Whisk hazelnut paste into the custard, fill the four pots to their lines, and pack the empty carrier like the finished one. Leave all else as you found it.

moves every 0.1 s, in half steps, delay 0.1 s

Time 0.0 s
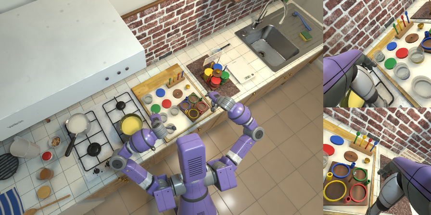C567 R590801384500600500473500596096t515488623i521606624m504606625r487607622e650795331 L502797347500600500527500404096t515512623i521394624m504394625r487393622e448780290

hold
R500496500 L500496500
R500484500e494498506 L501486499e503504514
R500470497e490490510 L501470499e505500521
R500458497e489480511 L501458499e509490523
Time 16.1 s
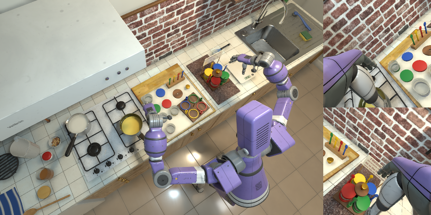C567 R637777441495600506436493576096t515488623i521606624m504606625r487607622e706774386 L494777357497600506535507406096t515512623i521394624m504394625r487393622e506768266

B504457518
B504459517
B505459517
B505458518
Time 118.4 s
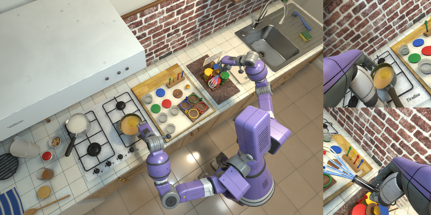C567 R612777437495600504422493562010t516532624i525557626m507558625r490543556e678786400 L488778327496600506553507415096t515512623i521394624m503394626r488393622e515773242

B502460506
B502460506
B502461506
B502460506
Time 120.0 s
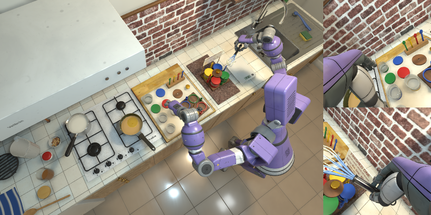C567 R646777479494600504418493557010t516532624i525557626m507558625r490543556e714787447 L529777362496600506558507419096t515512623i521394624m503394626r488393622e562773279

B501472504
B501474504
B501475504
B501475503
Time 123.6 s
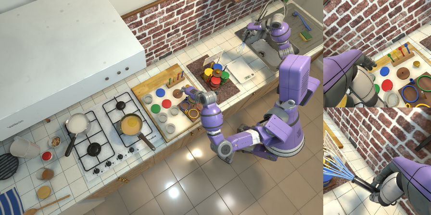C567 R665777506494600503416493554010t516532625i525557626m506558625r490543556e735787478 L553777384496600506561507421096t515512623i521394624m503394626r488393622e590773304

hold
hold
hold
hold
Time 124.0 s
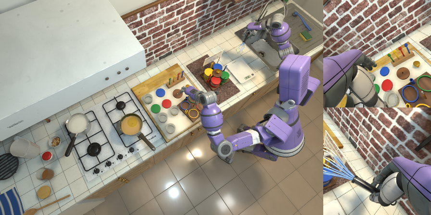C567 R665777506494600503416493554010t516532625i525557626m506558625r490543556e735787478 L553777384496600506561507421096t515512623i521394624m503394626r488393622e590773304

hold
hold
hold
Rt503523492m499491496
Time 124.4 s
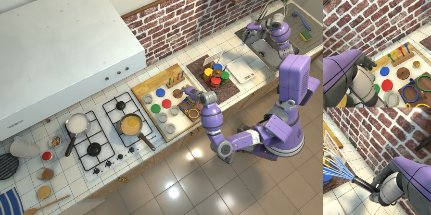C567 R665777506494600503416493554010t516532625i525557626m506558625r490543556e735787478 L553777384496600506561507421096t515512623i521394624m503394626r488393622e590773304

hold
hold
hold
hold
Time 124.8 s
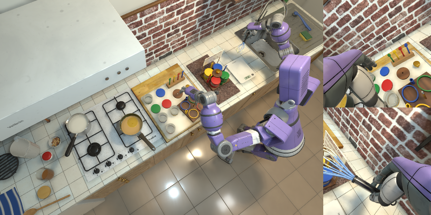C567 R665777506494600503416493554010t516532624i525557626m506558625r490543556e735787478 L553777384496600506561507421096t515512623i521394624m503394626r488393622e590773304

hold
hold
hold
hold
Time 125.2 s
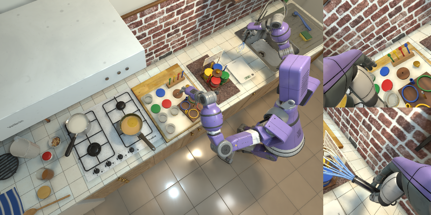C567 R665777506494600503416493554010t516532624i525557626m506558625r490543556e735787478 L553777384496600506561507421096t515512623i521394624m503394626r488393622e590773304

R495506523499506499500
R487514548497512500500
R480522572496518499500
R476524591496524499500
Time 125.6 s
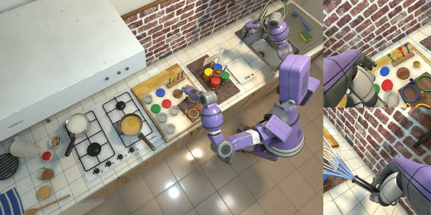C567 R663779512495600502419495559010t516532624i525557626m506558625r490543556e733786478 L553777384496600506561507421096t515512623i521394624m503394626r488393622e590773304

R473526597496526499500
R473528599499526499500
R473536597499526499500
R476544591499524499500
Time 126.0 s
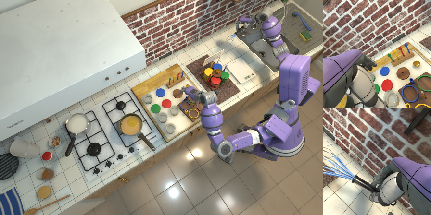C567 R658785532497600499431498572010t516532624i525557626m506558625r490543556e723783478 L553777384495600506561507421096t515512623i521394624m503394626r488393622e590773304

R480564572499520499500
R485584555500516500500
R493598533500510500500
R497602514
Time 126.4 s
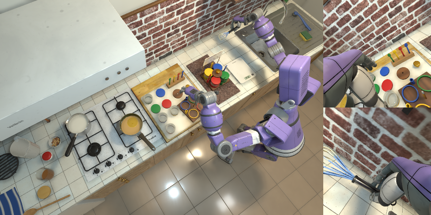C567 R654800546497600497441500581010t516532624i525557626m506558625r490543556e714782477 L553778384496600506561507421096t515512623i521394624m503394626r488393622e590773304

R499606504
R500606500
R500606500e523552494
R501604501
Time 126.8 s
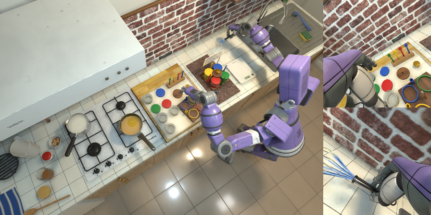C567 R654822547497600498442500581010t516532624i525557626m506558625r490543556e717794476 L553777384496600506561507421096t515512623i521394624m503394626r488393622e590773304

R500606500
R499598499
R500580500
R501558499
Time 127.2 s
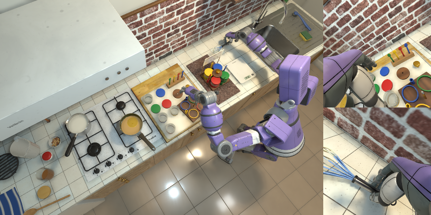C567 R654843547497600498442500581010t516532624i525557626m506558625r490543556e719803474 L553777384496600506561507421096t515512623i521394624m503394626r488393622e590773304

R501532499
hold
hold
hold
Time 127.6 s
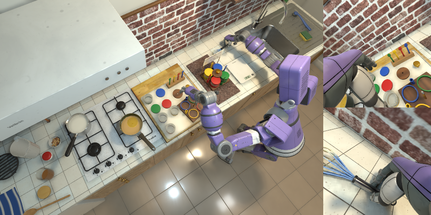C567 R654849547497600498442500581010t516532624i525557626m506558625r490543556e719807473 L553777384496600506561507421096t515512623i521394624m503394626r488393622e590773304

hold
hold
R499502501
R499506501
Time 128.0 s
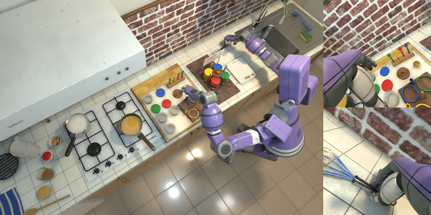C567 R654849547497600498442500581010t516532624i525557626m506558625r490543556e719807473 L553777384496600506561507421096t515512623i521394624m503394626r488393622e590773304

R499508501501500499500
R500510500
R500510500
R501508499
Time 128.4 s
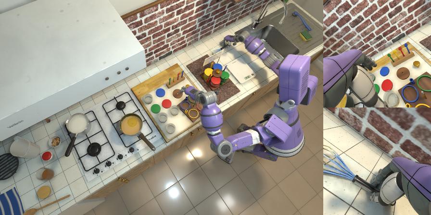C567 R654851547498600499442500581010t516532624i525557626m506558625r490543556e718807472 L553777384496600506561507421096t515512623i521394624m503394626r488393622e590773304

R500500500
hold
hold
hold
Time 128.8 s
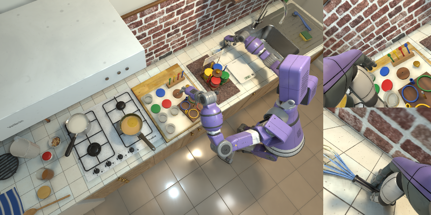C567 R654851547498600498442500581010t516532624i525557626m506558625r490543556e718807472 L553778384496600506561507421096t515512623i521394624m503394626r488393622e590773304

hold
hold
Rt502515496i497491497m500494498
Rt500504499i499498499m500499499
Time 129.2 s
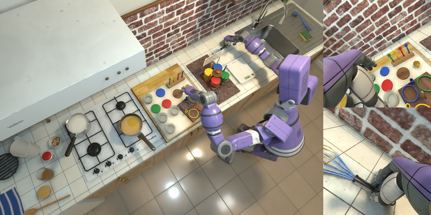C567 R654850547498600498442500581010t516532624i525557626m506558625r490543556e718807472 L553777384496600506561507421096t515512623i521394624m503394626r488393622e590773304

Rt500499500i500501500m500501500
Rt500499500i501501500m500501500
Rt500498500i500502500m500502500
Rt500498500i500502500m500502500
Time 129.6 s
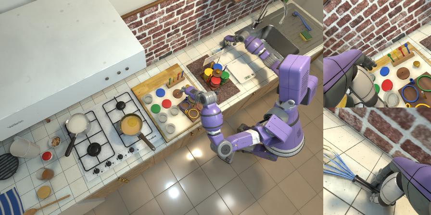C567 R654851547498600498442500581014t515530625i525559626m506560625r490543556e718807472 L553777384496600506561507421096t515512623i521394624m503394626r488393622e590773304

Rt500494500i500509500m500507500r500499502
Rt500492500i500511500m500509500r500499505
Rt500495500i499509500m500508500r500499505
Rr500499505
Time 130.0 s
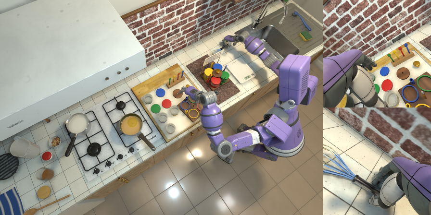C567 R654851547498600498442500581029t515524625i525568626m506567625r490542559e718807472 L553777384496600506561507421096t515512623i521394624m503394626r488393622e590773304

Rr500499505
Rr500499505
hold
hold
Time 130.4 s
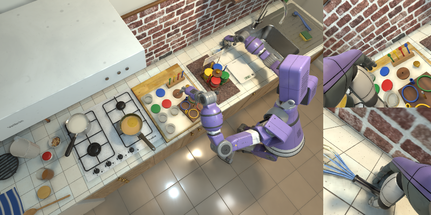C567 R654851547498600498442500581032t515523625i524570626m506570625r490540565e718807472 L553777384496600506561507421096t515512623i521394624m503394626r488393622e590773304

hold
R501476499
R501450499t500499500i500502500m500502500
R504426490501498501500t500493500i500507500m500508500
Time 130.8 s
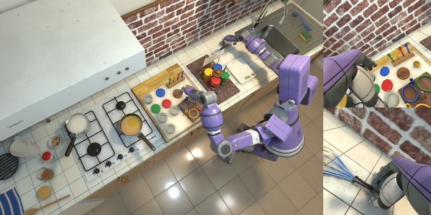C567 R654847547498600499442500581032t515523625i524570626m506570625r490540566e719807473 L553778384496600506561507421096t515512623i521394624m503394626r488393622e590773304

R507416476501494501500t500488500i500513500m500513500
R511410460501490501500t500483500i500516500m500516500
R513412449501486501500t500482500i500518500m500517500
R515416445501484501500t500481500i500518500m500518500
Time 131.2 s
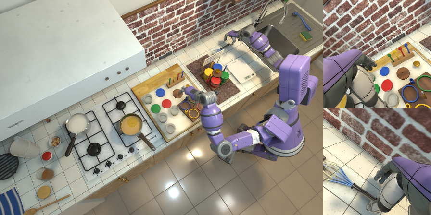C567 R655830541497600500438498578060t515509625i524585626m506585625r490540566e724803474 L553777384496600506561507421096t515512623i521394624m503394626r488393622e590773304

R516416443501484501500t500482498i500518498m500518500
R516418443500484500500t500487498m500513500
R516416443500484500500
R515416445501486501500e523470505
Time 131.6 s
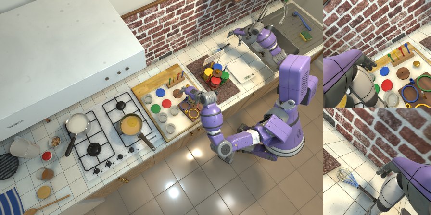C567 R659812529496600501429496571096t515489623i524605625m506605626r490540566e733800475 L553777384496600506561507421096t515512623i521394624m503394626r488393622e590773304

R516414443501486501500e520468505
R516416443501484501500e511468505
R515414445501484501500
R513416446501484501500
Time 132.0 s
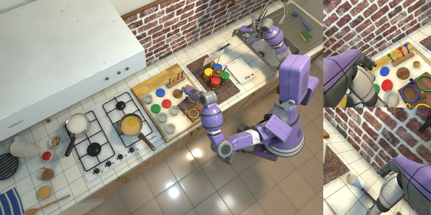C567 R662794517495600503422494562096t515488623i524605624m506606626r490540566e737794476 L553777384496600506561507421096t515512623i521394624m503394626r488393622e590773304

R513424449500486500500
R512436456500488500500
R508450466501492501500
R504474482500496500500
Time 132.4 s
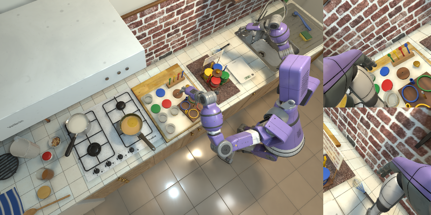C567 R665780507494600504417493555096t515488623i524605624m506606626r490540566e736788477 L553777384496600506561507421096t515512623i521394624m503394626r488393622e590773304

hold
hold
hold
hold
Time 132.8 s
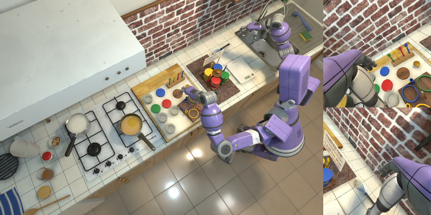C567 R665777506494600504416493554096t515488623i524605624m506606626r490540566e735787478 L553777384496600506561507421096t515512623i521394624m503394626r488393622e590773304

hold
B500502499
B500505499
B500507499
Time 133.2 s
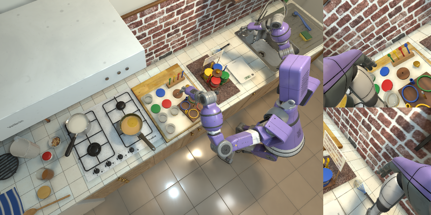C567 R665778506494600504416493554096t515488623i524605624m506606626r490540566e735787477 L553777385496600506561507421096t515512623i521394624m503394626r488393622e590773304

R499498499 B500509498
B501511497
B501513497
B501514497
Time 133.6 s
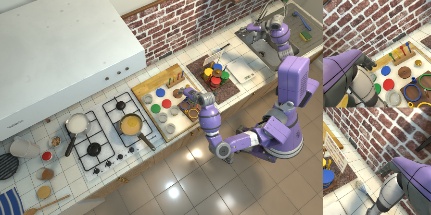C567 R663777503494600504417493555096t515488623i524605624m506606626r490540566e734786475 L550777382496600506560507421096t515512623i521394624m503394626r488393622e587773302

B501516496
B501518495
B500520495
B501522495
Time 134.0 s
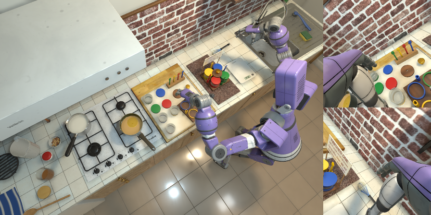C567 R660777499494600504417493556096t515488623i524605624m506606626r490540566e730786470 L546777380496600506559507420096t515512623i521394624m503394626r488393622e582773299

B501524494
B501526494
B501527493
B501528493
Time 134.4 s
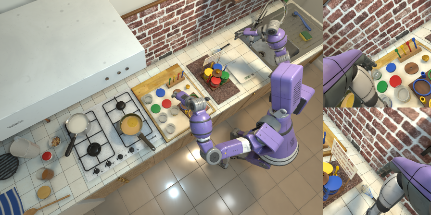C567 R655777493494600504418493557096t515488623i524605624m506606626r490540566e725786462 L539777375496600506558507419096t515512623i521394624m503394626r488393622e574773294

B501530493
B502531493
B502533492
B502534492
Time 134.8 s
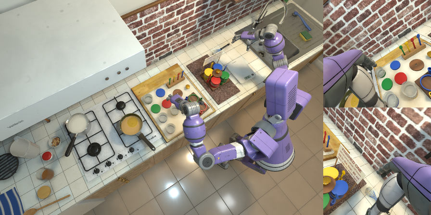C567 R649777485494600504420493559096t515488623i524605624m506606626r490540566e718786453 L530777370496600506556507418096t515512623i521394624m503394626r488393622e564773288

B501536491
B502537491
B502538491
B502538491
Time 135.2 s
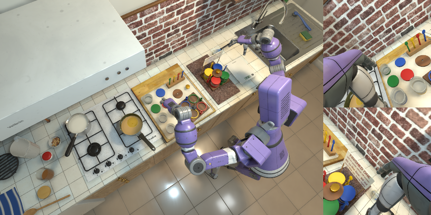C567 R642777475494600504421493561096t515488623i524605624m506606626r490540566e710787443 L520777364496600506554507416096t515512623i521394624m503394626r488393622e551773281

B502539491
B502540490
B502540490
B502541490
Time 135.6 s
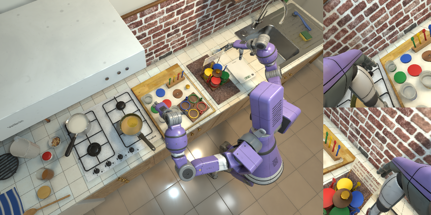C567 R633777466494600504423493563096t515488623i524605624m506606626r490540566e701787431 L508777357496600506552507415096t515512623i521394624m503394626r488393622e538773274

B502541491
B501541490
B502542490
B502543490
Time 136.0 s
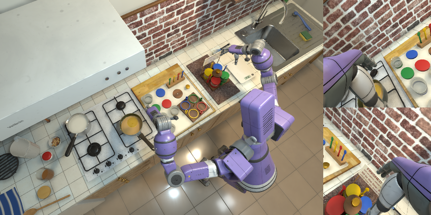C567 R624777456495600504425493565096t515488623i524605624m506606626r490540566e691787419 L496777351496600506549507413096t515512623i521394624m503394626r488393622e523773267

B502543490
B502542490
B502541490
B502541490
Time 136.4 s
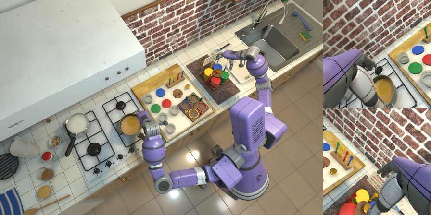C567 R614777446495600505427493568096t515488623i524605624m506606626r490540566e680787407 L483777345497600507547507412096t515512623i521394624m503394626r488393622e508773260

B502542490
B502541490
B502541490
B502540490
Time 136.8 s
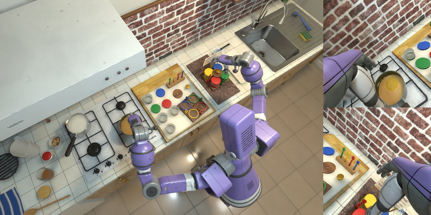C567 R604777436495600505429493570096t515488623i524605624m506606626r490540566e669786396 L470777339497600507544507411096t515512623i521394624m503394626r488393622e493773254

B502540490
B502539491
B502537491
B502536491
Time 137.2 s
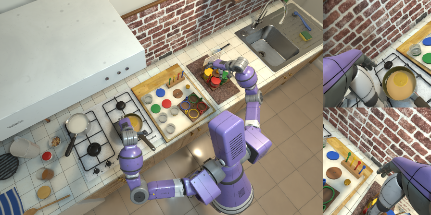C567 R595777428495600505431493572096t515488623i524605624m506606626r490540566e658787385 L458778334497600507542507409096t515512623i521394624m503394626r488393622e478773248

B502536491
B501534492
B501533492
B501531493
